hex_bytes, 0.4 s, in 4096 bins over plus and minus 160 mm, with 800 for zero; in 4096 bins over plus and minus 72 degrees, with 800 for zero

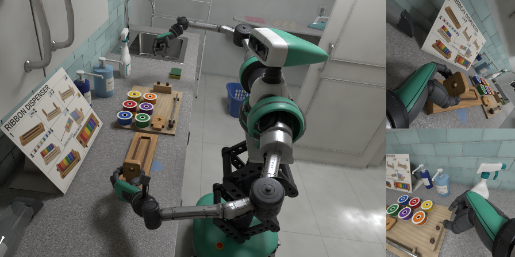R -105 613 1476, -3 77 -64, -100 0 5, 16, tips 15 25 124, 15 68 125, 6 44 74, -10 40 66, -22 39 60. L -121 725 701, 7 20 98, 99 -13 -4, 55, tips 16 -12 124, 24 -81 125, 7 -83 125, -10 -43 56, -22 -42 51. Base. Camera 1725, 8 59 80, 99 -13 0

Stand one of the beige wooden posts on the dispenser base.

800800800800800800D4B8008008008008008008008008008008008008008008007F27FF80780080080095E800800800800800800800800800800800800800800800800800800
